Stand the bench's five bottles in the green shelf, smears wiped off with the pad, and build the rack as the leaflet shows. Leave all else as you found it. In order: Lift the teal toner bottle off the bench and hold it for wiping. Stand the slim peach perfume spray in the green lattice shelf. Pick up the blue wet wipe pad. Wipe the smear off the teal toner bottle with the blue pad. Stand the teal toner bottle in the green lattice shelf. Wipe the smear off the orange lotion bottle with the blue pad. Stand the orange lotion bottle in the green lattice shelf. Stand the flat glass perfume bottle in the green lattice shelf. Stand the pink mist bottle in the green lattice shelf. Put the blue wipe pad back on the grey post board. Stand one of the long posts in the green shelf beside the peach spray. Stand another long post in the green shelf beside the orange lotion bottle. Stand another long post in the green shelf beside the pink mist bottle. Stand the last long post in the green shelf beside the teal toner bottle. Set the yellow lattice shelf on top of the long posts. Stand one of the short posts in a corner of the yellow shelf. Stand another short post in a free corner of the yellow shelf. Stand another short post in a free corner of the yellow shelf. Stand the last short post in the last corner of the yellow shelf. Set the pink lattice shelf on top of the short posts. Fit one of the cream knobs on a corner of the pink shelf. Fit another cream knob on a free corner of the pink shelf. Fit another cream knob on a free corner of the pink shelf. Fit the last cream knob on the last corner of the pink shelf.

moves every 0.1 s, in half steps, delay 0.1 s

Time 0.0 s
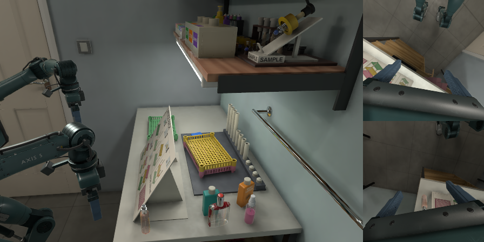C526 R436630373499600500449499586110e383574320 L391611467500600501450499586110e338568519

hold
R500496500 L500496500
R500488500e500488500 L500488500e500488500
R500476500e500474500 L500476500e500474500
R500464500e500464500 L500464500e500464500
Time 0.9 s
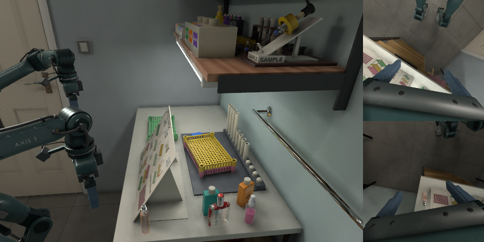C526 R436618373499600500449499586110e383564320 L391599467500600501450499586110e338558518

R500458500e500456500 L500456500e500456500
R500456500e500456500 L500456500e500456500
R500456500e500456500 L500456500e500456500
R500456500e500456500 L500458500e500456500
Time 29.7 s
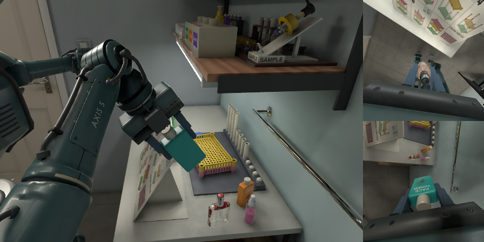C526 R498569354553582522575442532056e461558274 L430593427500600500538500408029e394554491

B504537455
B504536456
B504535458
B503533460
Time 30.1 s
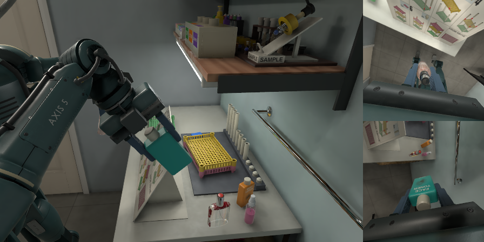C526 R489569351556582514579442520056e439558279 L433593434500600500524500403029e409554504

B503531463
B503528467
B502524471
B501520476
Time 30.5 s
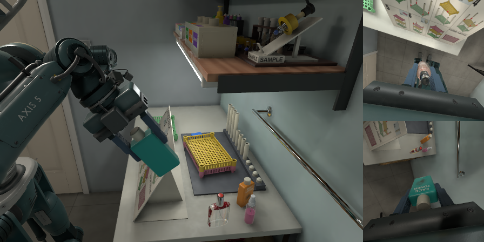C526 R484569351557582509581442513056e429558283 L435593438500600500515500401029e417554509

B501516481
B501512486
B501508491
hold
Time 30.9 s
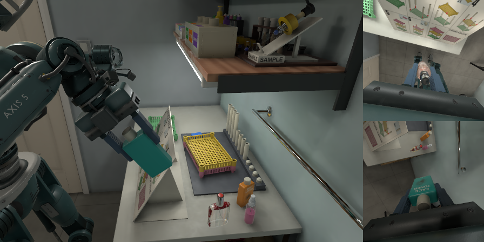C526 R481569350557582505581443509056e420558286 L437593441500600500510500400029e423554513

B500502499
B501504500
B502508500
B503512500
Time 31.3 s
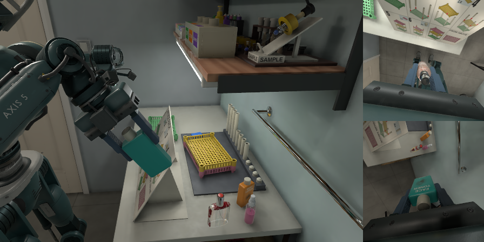C526 R481569351557582506581442508056e420558287 L437593441500600500510500400029e424554514

B503516500
B504519500
B505522500
B506525500
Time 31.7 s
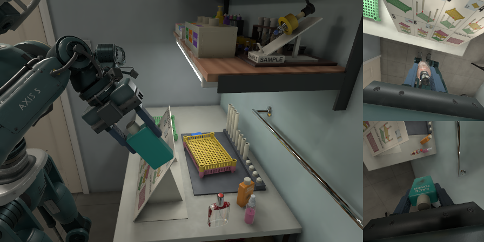C526 R482569360557582505581442508056e421558296 L438593450500600500510500400029e425554523

B506527500
B506529500
B507532500
B508534500
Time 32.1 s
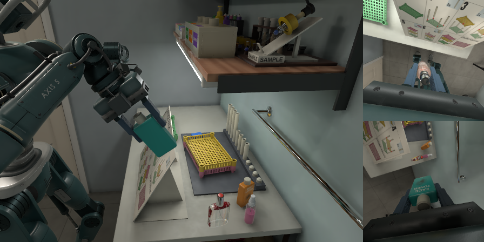C526 R483569372557582506581442508056e423558309 L439593463500600500510500400029e426554536

B508536500
B508537500
B508538500
B509539500
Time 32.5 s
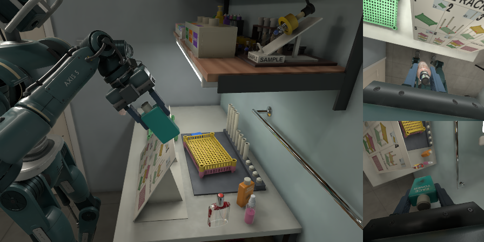C526 R485569387557582505581443509056e424558321 L441593477500600500510500400029e428554548

B509540500
B509539500
B509539500
B509539500
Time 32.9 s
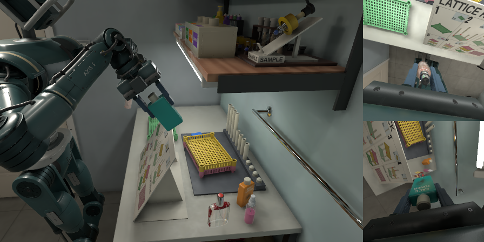C526 R487569404557582505581443509056e426558338 L443593494500600500510500400029e430554565

B508538500
B508537500
B508536500
B508534500
